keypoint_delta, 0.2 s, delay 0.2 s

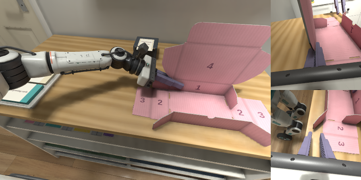R 423 341 123, -66 74 11, 16 0 99, 26. L 174 345 340, 92 37 -15, -16 0 -99, 1. Base. Head 10 48. Camera 381, 0 74 67, 100 0 0

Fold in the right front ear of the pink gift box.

R459506452500499497500499497 L500502500501500503500500495 B500500500 E499499
